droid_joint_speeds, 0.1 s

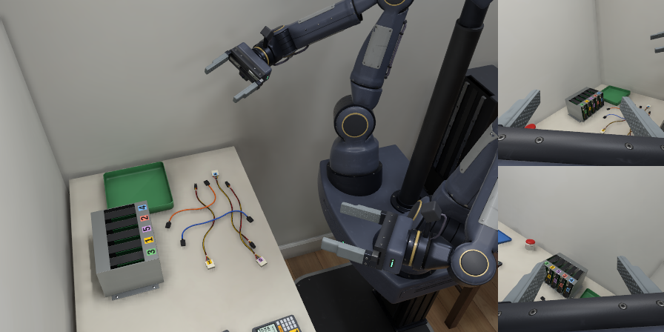R joints 25 -18 -11 128 80 53 36, 406 -288 1173, 88 44 -15, 47 -80 38, 97. L joints 45 -24 -2 133 74 81 44, 331 230 1183, 73 -68 -7, -67 -71 -23, 110. Torso joints 495. Camera 648 693 1845, -22 -69 -69, -95 30 0

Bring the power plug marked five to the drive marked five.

[-0.08, 0.47, -0.05, 0.08, -0.16, 0.31, -0.20, 0.17, 0.00, 0.00, 0.00, 0.00, 0.00, 0.00, 0.00, 0.00, 0.000]
